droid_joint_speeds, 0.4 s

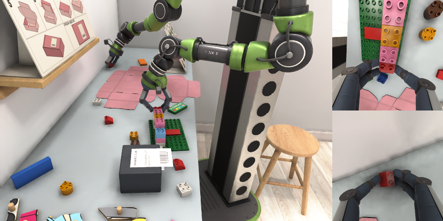R joints 65 15 56 45 -68 38, 383 -664 770, 30 -42 -86, -66 -74 14, 27, tips 0 -24 145, 12 20 147, -12 20 146. L joints -45 -21 109 -19 -59 -139, 297 31 829, -11 -3 -99, 98 -18 -10, 25, tips 0 20 143, 12 -22 146, -12 -22 146. Torso joints 729. Base. Camera 534 789 1281, -29 -81 -50, -95 32 3

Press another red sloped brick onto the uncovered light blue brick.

[0.04, 0.02, -0.03, -0.03, -0.13, -0.13, 0.91, 0.000, 0.000, 0.000, 0.000, -0.012, -0.002, 0.000, 0.001, -0.001, 0.00, 0.00, 0.00, 0.00, 0.00, 0.00, 0.92, 0.000, 0.046, 0.024, 0.000, -0.041, 0.017, 0.000, -0.041, 0.016, 0.000, 0.000, 0.000, 0.000]
